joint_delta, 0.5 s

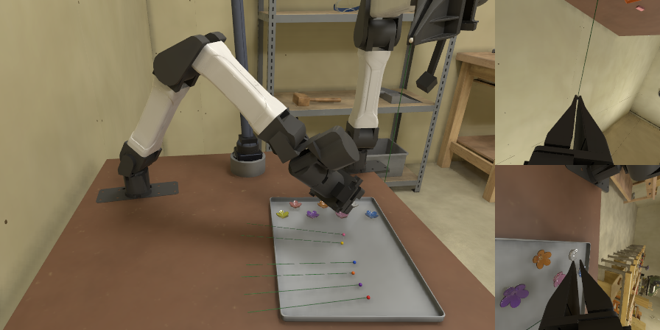R joints 52 33 98 12 55 53, 257 162 48, -15 75 -64, -12 63 77, 9. L joints 9 1 80 16 40 -6, 474 109 401, 52 -85 -8, 85 52 2, 4. Camera 881 -198 449, -88 20 -43, 22 98 0

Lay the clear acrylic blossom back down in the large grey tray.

R500529508466504503500 L500500500500500500496
